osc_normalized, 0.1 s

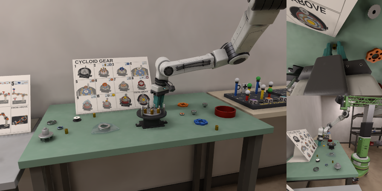R 779 214 20, 14 9 -99, 50 -87 0, 21. Base. Camera -263 546 389, 93 -23 -28, -24 -97 -1

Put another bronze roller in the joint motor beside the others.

[0.004, 0.001, -0.002, -0.035, 0.055, 0.000, 0.56, 0.000, 0.000, 0.000]
